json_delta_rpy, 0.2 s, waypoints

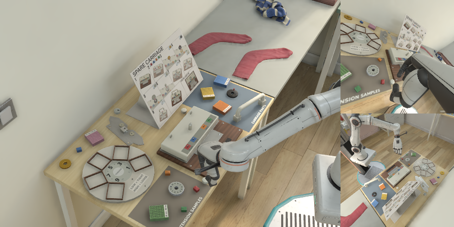R 613 181 107, 1 -2 -100, 47 -88 2, 12, tips 25 42 155, 25 91 156, 9 61 106, -14 57 93, -30 56 85. Base. Camera 577 1190 1391, 12 -71 -70, -98 -18 1

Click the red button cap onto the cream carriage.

{"arm": {"position": {"x": -0.1, "y": 0.0, "z": -19.1}, "rotation": {"roll": 0.1, "pitch": 0.1, "yaw": 0.1}, "thumb": {"thumb_x": -0.4, "thumb_y": -0.7, "thumb_z": 0.4}, "index": {"index_x": -0.1, "index_y": 0.1, "index_z": 0.0}, "middle": {"middle_x": -0.1, "middle_y": 0.0, "middle_z": 0.1}, "ring": {"ring_x": -0.1, "ring_y": 0.0, "ring_z": 0.1}, "little": {"little_x": 0.3, "little_y": 0.0, "little_z": 0.1}}}
